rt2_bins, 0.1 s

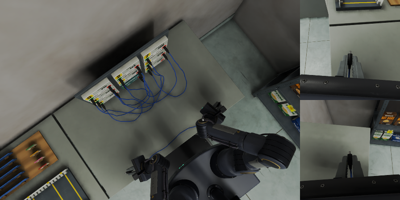R 336 -275 68, 14 -69 -71, -98 -21 2, 11. L 336 281 69, 16 68 -71, 98 -22 1, 10. Base. Camera 435 59 1260, 11 -6 -99, -60 -80 -2

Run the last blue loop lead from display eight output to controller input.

0 137 130 132 127 132 142 255 136 118 133 128 128 113 255 128 128 128
